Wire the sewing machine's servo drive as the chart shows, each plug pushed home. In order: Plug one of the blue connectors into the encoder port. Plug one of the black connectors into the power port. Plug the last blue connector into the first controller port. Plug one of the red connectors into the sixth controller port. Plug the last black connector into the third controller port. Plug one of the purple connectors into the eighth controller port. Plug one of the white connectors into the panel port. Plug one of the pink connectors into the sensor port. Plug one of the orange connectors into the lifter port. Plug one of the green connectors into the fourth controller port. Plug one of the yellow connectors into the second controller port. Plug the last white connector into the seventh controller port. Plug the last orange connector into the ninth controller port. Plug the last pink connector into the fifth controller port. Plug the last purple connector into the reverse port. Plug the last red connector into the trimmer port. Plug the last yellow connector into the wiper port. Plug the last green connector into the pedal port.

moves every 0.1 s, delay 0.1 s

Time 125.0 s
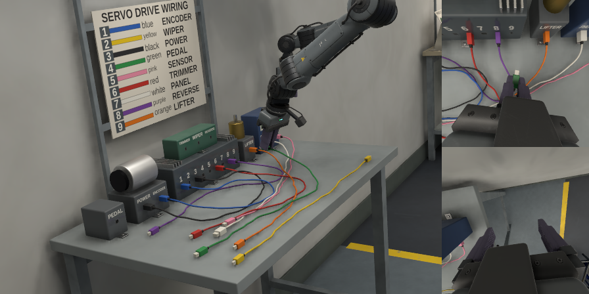C515 R553614819492600504555501584094e644539800 L519625692470591530572500570013e593522630

L466503463500487500500
L463504464500493500500
L461506467
L459509476
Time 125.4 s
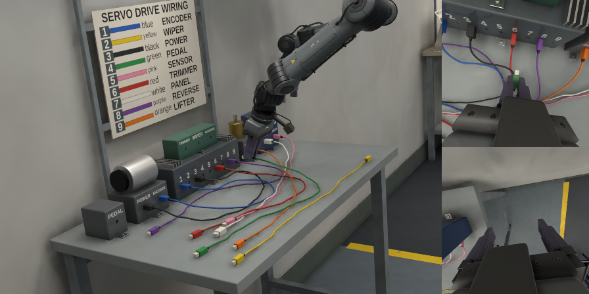C515 R553614819492600504555501584094e644539800 L505627675465591524557500582013e588523629

L458512487
L463512498
L471511505
L481509508
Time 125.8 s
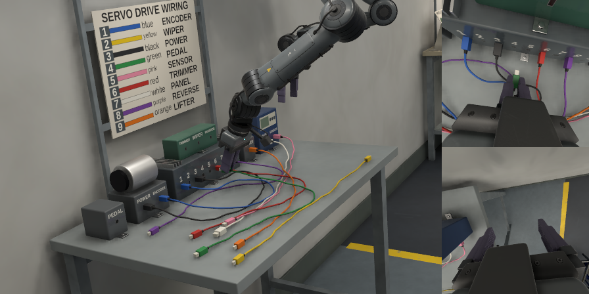C515 R553614819491600504555501584094e644539800 L487631667465590525557500582013e573529631

L487507507
L492504504
L496502502
L499501501
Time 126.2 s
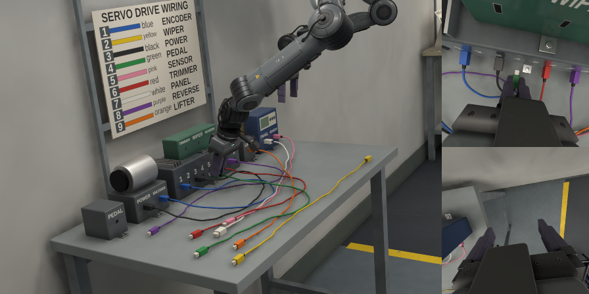C515 R553614819491600504555501584094e644539800 L480635670465591524557500582013e567533634

hold
hold
L496500501499499499500
L493500502
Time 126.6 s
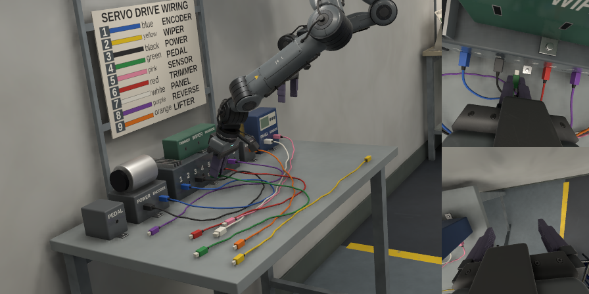C515 R553614819492600504555501584094e644539800 L480635670466591524557500582013e567533635

L492500503
L494501503
L494501504
L494500505
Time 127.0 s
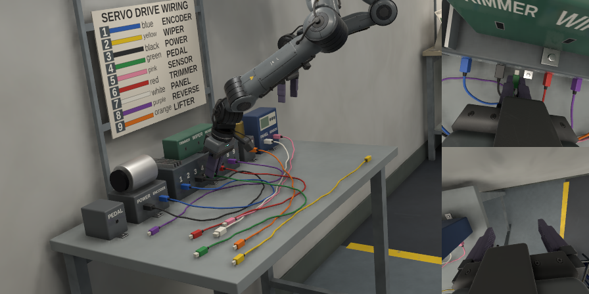C515 R553614819492600504555501584094e644539800 L476635671466591523556500583013e564534636

L494499505
L493499505
L493498505
L494498505
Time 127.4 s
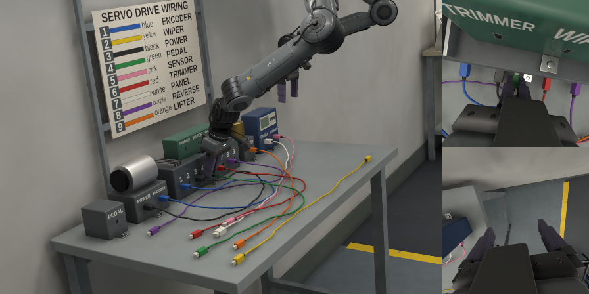C515 R553614818492600504555501584094e644539800 L475635672467592523556500583013e562535637

hold
hold
L493499506502500503500
L491500507503500504500
L489500508503500504500
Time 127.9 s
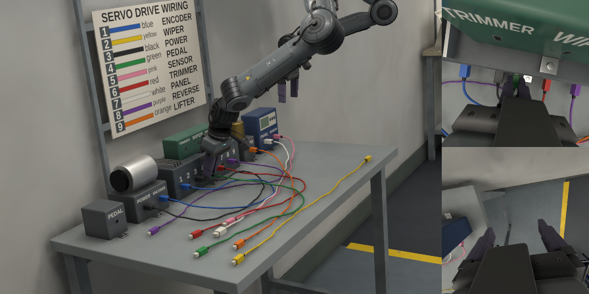C515 R554614818492600504555501584094e644539800 L475635672467592523556500583013e562535637

L488500510503500503500
L490499508
L491499507
L496500503500500500500
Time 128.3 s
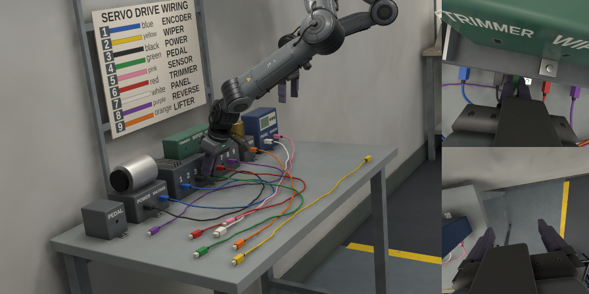C515 R554614818492600504555501584094e644539800 L474635673465590524556500583013e562536638

L501500499499500499500
L502500499
hold
hold
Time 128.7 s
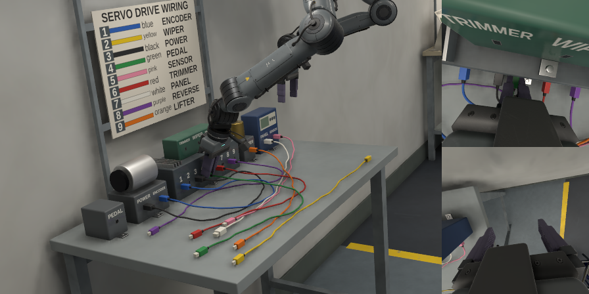C515 R553614819491600504555501584094e644539800 L474635673466591523556500583013e562535638

L501500499500500499500
hold
hold
L502500499499500500510
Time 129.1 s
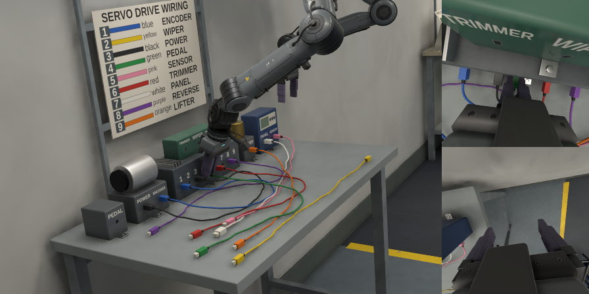C515 R553614819491600504555501584094e644539800 L474635673466591524556500583013e562535638

L502500499499500500506
hold
hold
hold
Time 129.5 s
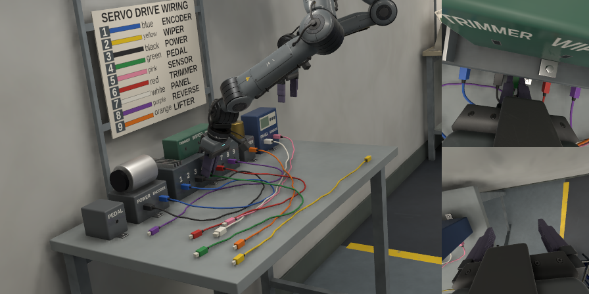C515 R553614819491600504555501584094e644539800 L474635673466591523556500583013e562535638

hold
L500499499
L503494497
L506487495
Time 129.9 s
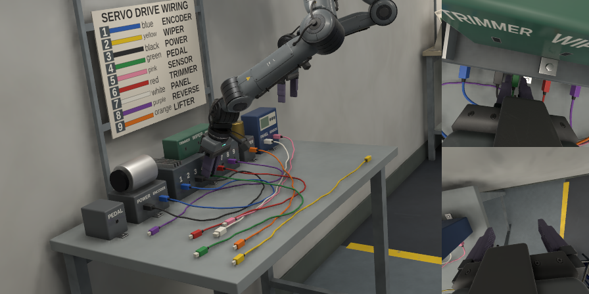C515 R553614819491600504555501584094e644539800 L474635673466591523556500583019e562535637

L512478493500502500500
L519473492501505500500
L531476494501510500500
L543483500500513500500
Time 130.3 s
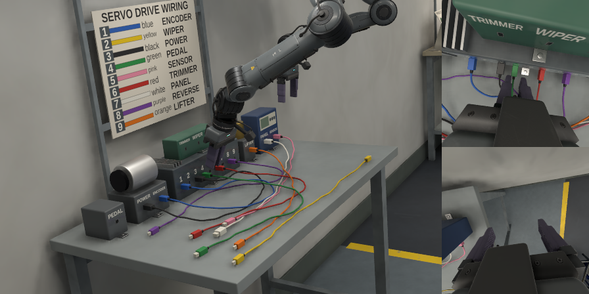C515 R553614819492600504555501584094e644539800 L480626670467591524559500581019e568529631

L550491506500515500500
L551496509500517500503
L549498509500517500500e519482490
L548500509501517500500e517484492
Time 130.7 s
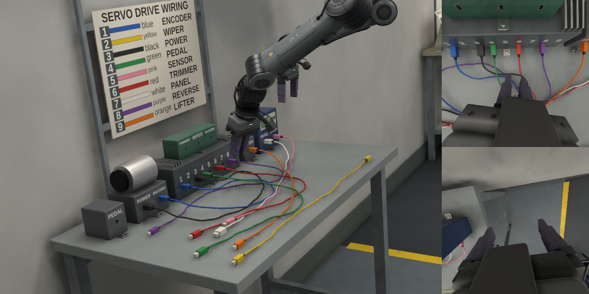C515 R553614819492600504555501584094e644539800 L501621673473591531576500565019e578519623

L547501509501518500500e513484492
L545500508500518500500
L543500508500517500500
L543500508501517499500
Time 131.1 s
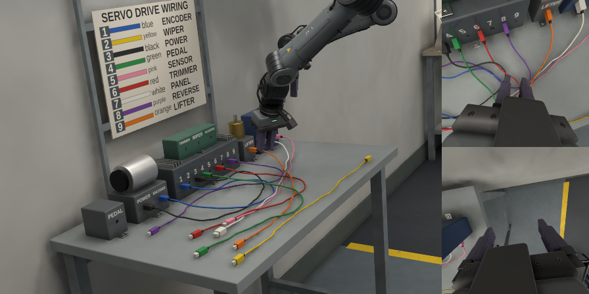C515 R553614819492600504555501584094e644539800 L521621678482591537591500542022e584511619

L543500508501518499500
L543500507500518500500
L542500507500517500500
L543500507500517500500
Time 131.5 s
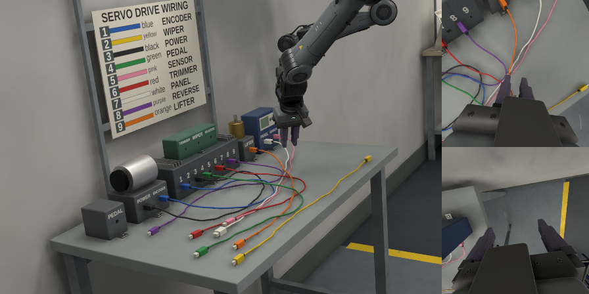C515 R553614819492600504555501584094e644539800 L540621682493591541599500516022e586506617

L543500508500517500500
L544500508500517500500
L545501507500518500500
L546502507500518500500
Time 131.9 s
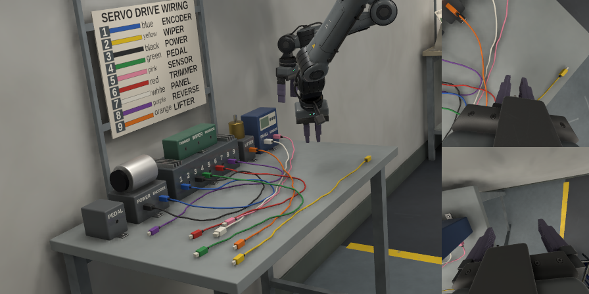C515 R553614819492600504555501584094e644539800 L560621687504591541599500489022e588503616

L548504507501517499500
L549508508501516499500e505504503
L547514507500516500500e495510503
L543519505500515500500e494515506
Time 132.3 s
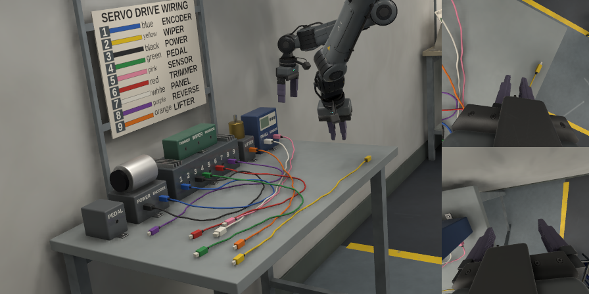C515 R553614819492600504555501584094e644539800 L581623691516590540593500463022e591503617

L534521503500511500500e502516509
L526521502500508500500
L518516502500505500500
L511510501500503500500
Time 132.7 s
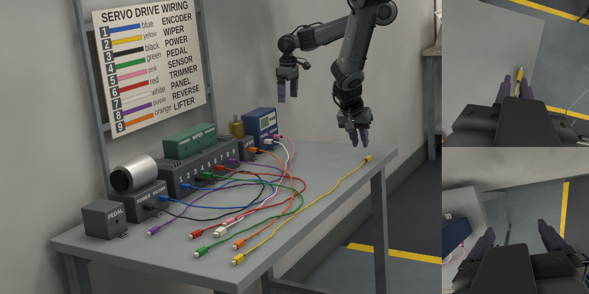C515 R553614819492600504555501584094e644539800 L597632694523591536585500447022e591510621

L506507500
L503504500
hold
hold
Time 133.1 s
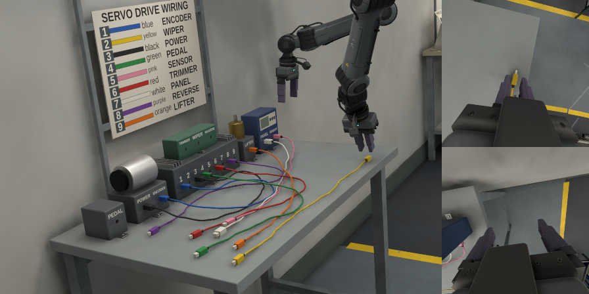C515 R553614819492600504555501584094e644539800 L600635695523591535583500444022e592512623

hold
L500500500
Le488502497
Le475504495
Le470504495
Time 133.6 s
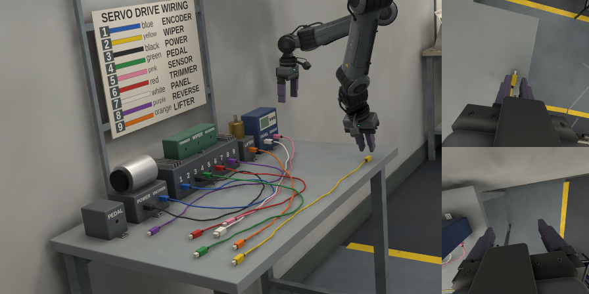C515 R553614819492600504555501584094e644539800 L601636695524591535583500444022e590513622

Le471504497
Le473505498
Le474505499
Le475505501
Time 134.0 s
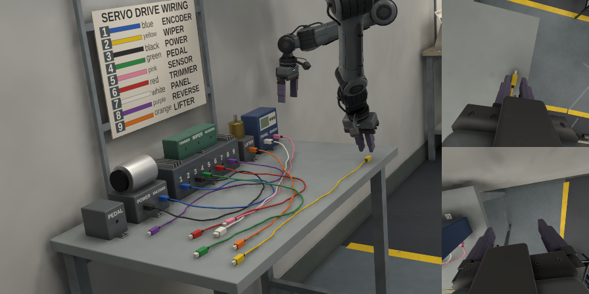C515 R553614819491600504555501584094e644539800 L600636694523591535583500444022e578515620

Le476505502
Le477505503
Le477505504
Le478505505
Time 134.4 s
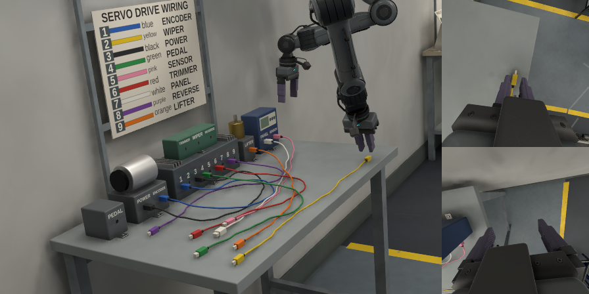C515 R553614819491600504555501584094e644539800 L600635694523591535583500444022e567517620

Le479505506
Le480505506
Le480505507
Le480505508
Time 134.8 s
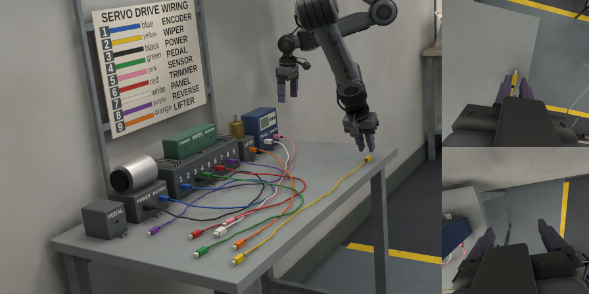C515 R553614819492600504555501584094e644539800 L600636694523591535583500444022e557519622

Le481506509
Le485505508
hold
hold
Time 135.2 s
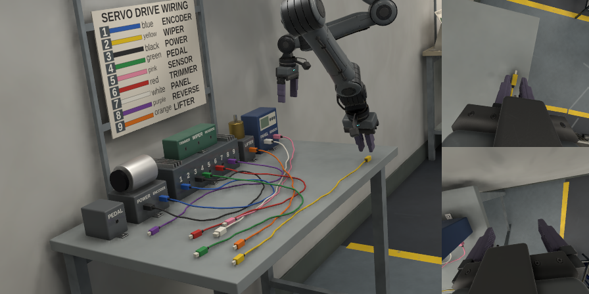C515 R553614819491600504555501584094e644539800 L600635694523591535583500444022e549521625

L500501500
L499505500500501500500
L499511500500502500500
L500514501500502500500
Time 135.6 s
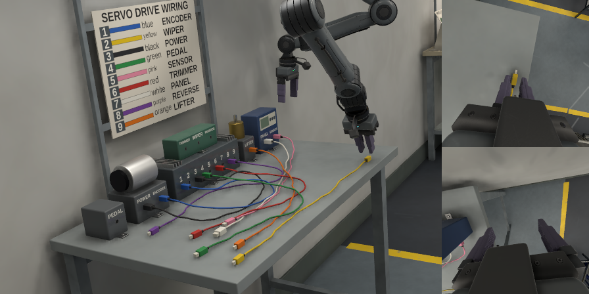C515 R553614819492600504555501584094e644539800 L600637694524591535583500444022e549522625

L500514501500502500500
L500511500
L500508499
hold
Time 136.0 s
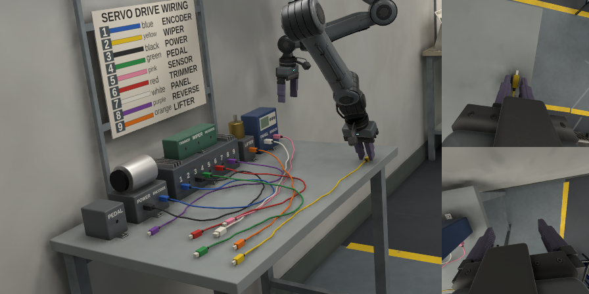C515 R553614819492600504555501584094e644539800 L600643695524591535581500442022e549525628

L500501500
L500500500500500500478
hold
hold
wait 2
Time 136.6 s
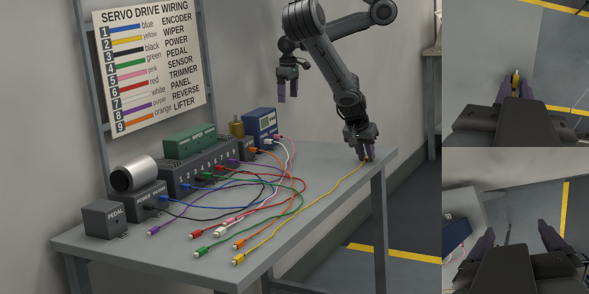C515 R553614819492600504555501584094e644539800 L600643694524591534581500442022e549526629

hold
hold
hold
L499492501
L498482502
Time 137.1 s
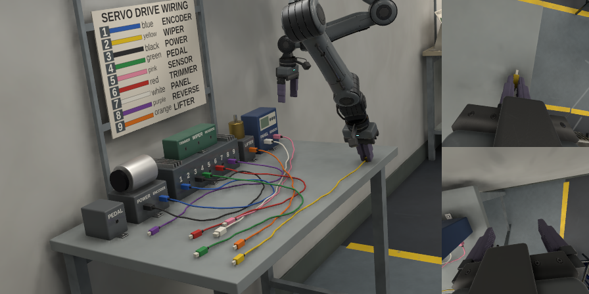C515 R553614819492600504555501584094e644539800 L600643694524591534581500442011e549526629

L495472503
L490465506500499500500
L477468513500494500500
L464475520500489500500
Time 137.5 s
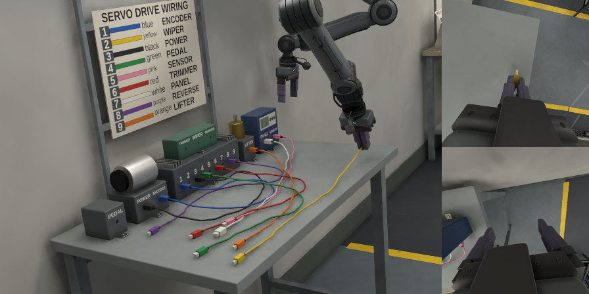C515 R553614819492600504555501584094e644539800 L598632696524591534582500442011e547519624

L457486524500485500500e486491498
L455495525500482500500
L456499523500481500500
L459500521501482500500
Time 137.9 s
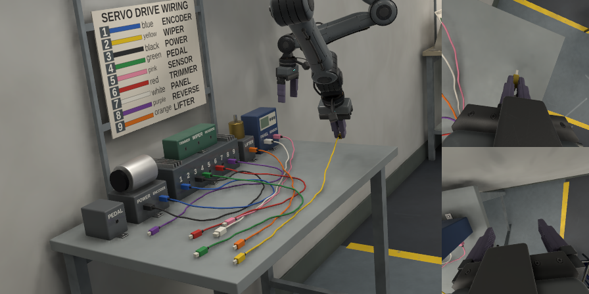C515 R553614819491600504555501584094e644539800 L579624705516591539592500462011e542515622

L460500520501482500500
L461500519500482500500
L461500514500482500500
L461501508500481500500
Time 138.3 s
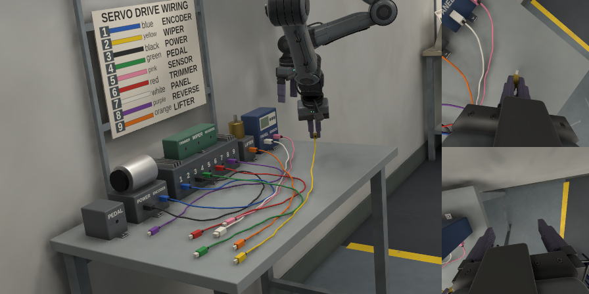C515 R553614819491600504555501584094e644539800 L561624713505591542599500489011e540515623

L461501500500481500500
L461501494500482501500
L462501488500482501500e495491496
L464501483500482500500
